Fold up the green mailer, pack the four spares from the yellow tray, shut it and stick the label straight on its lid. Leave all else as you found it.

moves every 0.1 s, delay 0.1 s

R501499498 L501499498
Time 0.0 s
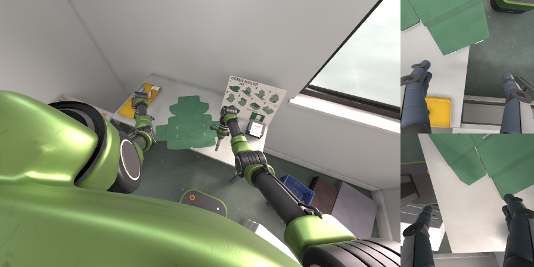C561 R534709352500600500537500593126t500425646i512574647m488574647e549629286 L400709381500600500463500407126t500575645i512426647m488426647e434635317 E522561

R501496498e500495503 L501496498
R501489498e500488503 L500489498e499488502
R500480499e500479502 L500479499e499480502
R500471499e500474502 L500471499e500474502
R500468498e500472501 L501467498e500472502
R501469498e500470502 L501469498e500471502
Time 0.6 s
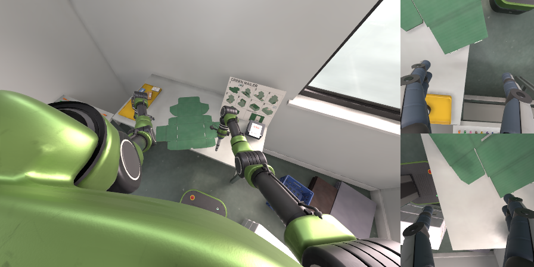C561 R534709352500600500537500593126t500425646i512574647m488574647e549630285 L400709381500600500463500407126t500575645i512426647m488426647e434635317 E522561

R501476498e500469504 L501475498e499470503
Re500477505 Le499478504
hold
hold
hold
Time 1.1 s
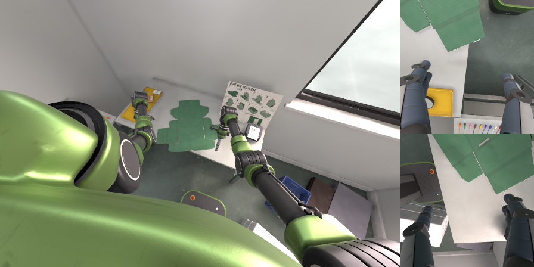C561 R534709352500600500537500593126t500425646i512574647m488574647e549629286 L400709381500600500463500407126t500575645i512426647m488426647e434635317 E522561

hold
hold
B501500502
B507502509
B516505522
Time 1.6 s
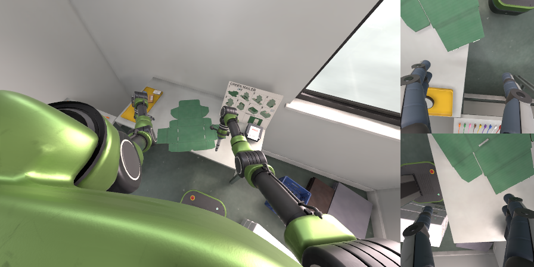C561 R534709352500600500537500593126t500425646i512574647m488574647e549629286 L400709381500600500463500407126t500575645i512426647m488426647e434635317 E522561

B526509536
B535512549
B542514558
R499500501 B547516566
B549518569
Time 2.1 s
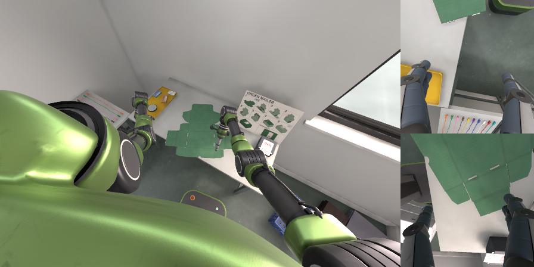C561 R534709353500600500537500593126t500425646i512574647m488574647e550629283 L400709381500600500463500407126t500575645i512426647m488426647e436634317 E522561

B549518570
B547517567
B543515561
B537513552
B529510541
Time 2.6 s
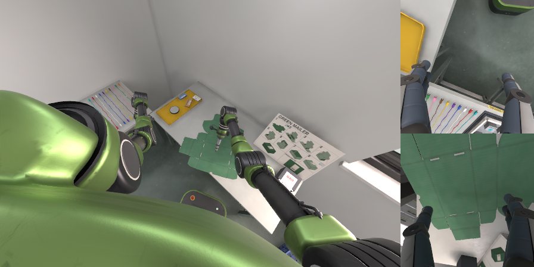C561 R534709351500600499537500593126t500425646i512574647m488574647e550630281 L400710380500600500463500407126t500575645i512426647m488426647e436635315 E522561

B519506527
B509503513
hold
hold
hold
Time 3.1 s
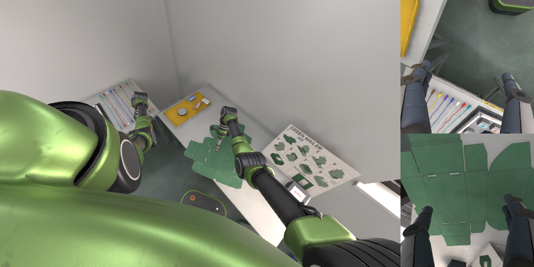C561 R534709351500600500537500593126t500425646i512574647m488574647e549630284 L400709380500600500463500407126t500575645i512426647m488426647e435635315 E522561

hold
hold
hold
hold
hold
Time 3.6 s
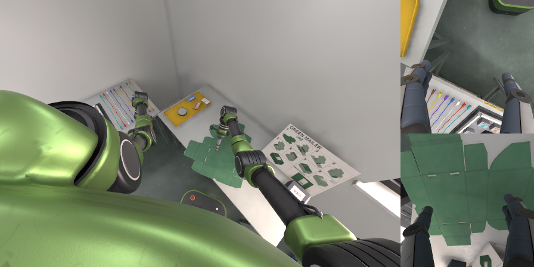C561 R534709352500600500537500593126t500425646i512574647m488574647e549629285 L400709381500600500463500407126t500575645i512426647m488426647e434635317 E522561

hold
E495500
E474502
E446503
E422505
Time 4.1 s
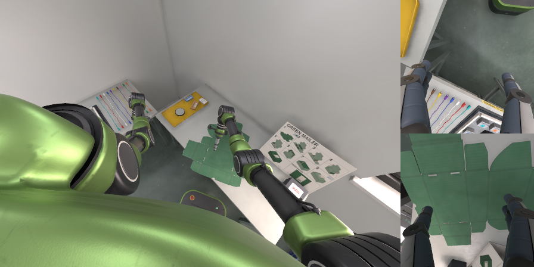C561 R528709354500600500532500595126t500425646i512574647m488574647e546629288 L393709376500600500468500405126t500575645i512426647m488426647e430635314 E519561

E418505
E438504
hold
hold
hold
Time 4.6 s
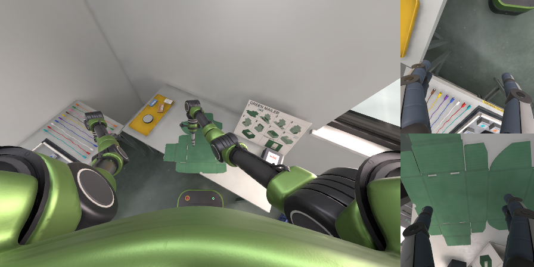C562 R487709357500600500500500600126t500425646i512574647m488574647e526629300 L352709334500600500500500400126t500575645i512426647m488426647e408634287 E500562

hold
hold
hold
R505502501504495503500t500501500i500499500m500499500 L516502505504507498500t500498500i500502500m500502500
R509505503508491506500t500510500i500490500m500490500 L530507510508513496500t500490500i500510500m500510500
R512508504511487508500t500512500i500488500m500488500 L543510515511519494500t500488500i500512500m500512500
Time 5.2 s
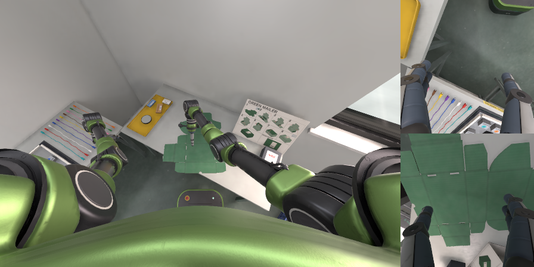C562 R487709357499600501497499600126t500426646i512573647m488573647e526629300 L353709333501600501498501400126t500574646i512427647m488427647e408635286 E500562

R514509504513485509500t500511500i500489500m500489500 L548512517512521493500t500489500i500511500m500511500
R514510505513484509500t500510499i500490499m500490499 L549512517513521493500t500489500i500511500m500511500
R513510505513484509500t500511500i500489500m500489500 L549513518513522493500t500489500i500511500m500511500
R513510506513484510500t500511500i500489500m500489500 L548513517513521493500t500489500i500511500m500511500
R513510506513484510500t500512500i500488500m500488500 L549513518513522493500t500489500i500511500m500511500
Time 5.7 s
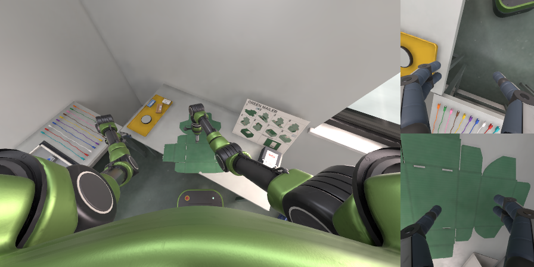C562 R490713360485598516478481596093t500444646i512554647m488554647e532638292 L371714341512598516472518406093t500556646i512446647m488446647e418643280 E500562

R514510506514484510500t500511500i500489500m500489500 L550512518513521492500t500489500i500511500m500511500
R515510506514483510500t500511500i500489500m500489500 L552512519513522492500t500489500i500511500m500511500
R516510506514483510500t500503500i500498500m500498500 L554511519513521492500t500498500i500502500m500502500
R516510507515482510500t500512498i500491499m500491499 L556511520513521492500t500489498i500509499m500509499
R517509507515482510500t500502500i500499500m500499500 L558510519512521492500t500498500i500501500m500501500
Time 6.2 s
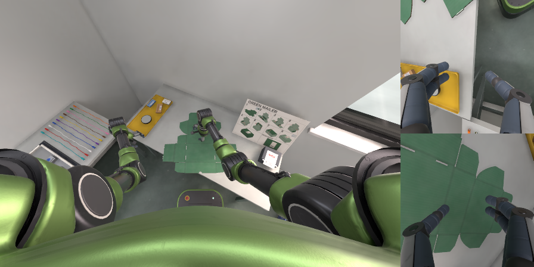C562 R495717363467590528462461584067t500457646i512542647m488542647e539644284 L391719349528592526449537422068t500543646i512458647m488458647e426647275 E500562

R517508507515481510500t500511498i500491499m500491499 L560509519511520492500t500488498i500509499m500509499
R518507506515481510500t500498500i500499500m500499500 L561506518510519492500t500501500i500501500m500501500
R518506505515481510500t500498500i500500501m500500501 L561505518510518492500
R519505504515481510500i500502500m500502500 L562504517509517492500t500504501i500498500m500498500
R519504503515481510500 L562503516509516492500
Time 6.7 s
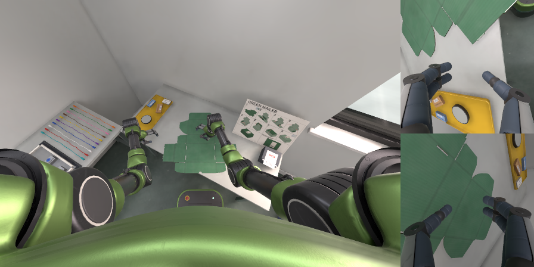C562 R501720366447578533450440563058t500462645i512537647m488537647e545648278 L414723357545585529436553444058t500538645i512463646m488463646e432649272 E500562

R518503502515481509500 L563501515509516492500
R518503501515480509500 L563500514508516492500
R519502499515480509500 L563500513508516492500
R519503499514481509500 L562502512508515493500
R516512497513483508500 L558512510507514493500
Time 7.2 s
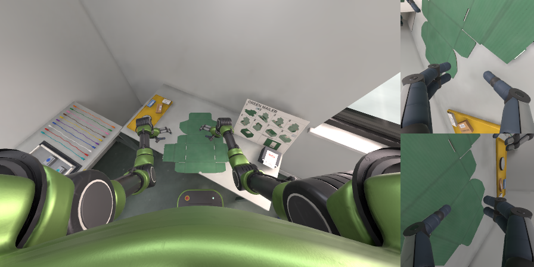C562 R507721367429564531446423535059t500461645i512538646m488538646e550649274 L438723363559576526432565465060t500539646i512462646m488462646e437649273 E500562

R512523497511485507500 L551523508506512494500
R506532497508489505500 L535531505
R502536498 L520534502
R499533499 L508529500
R499528499 L503521499
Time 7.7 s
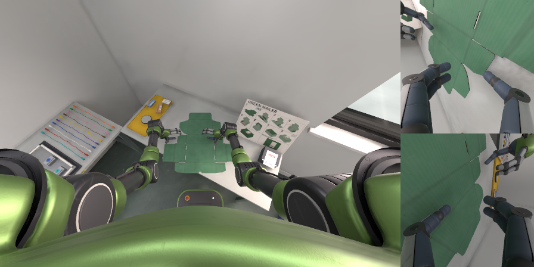C562 R510731367420554525448416516059t500461645i512538646m488538646e552648277 L454733366567571523433571477060t500539646i512462646m488462646e439648278 E500562

R500517499 L500512499
R500509498 L500505499
Rt500497501
Rt500495501 Lt500502500
Rt500493501 Lt500503500
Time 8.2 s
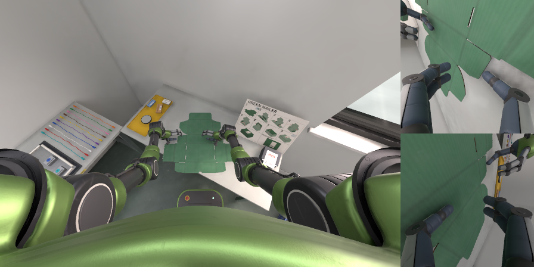C562 R510736367420554525448416516054t500466645i512538646m488538646e552647282 L454737367567571523433571478058t500537645i512462646m488462646e439646281 E500562

Rt500491501
Rt500490501 L501500499t500504500
Rt500489501 L505500499t500505500
Rt500488501 L509500498
Rt500487501 L513500497t500505501
Rt500486501 L514499497500501499500
Rt500485501 L512489497
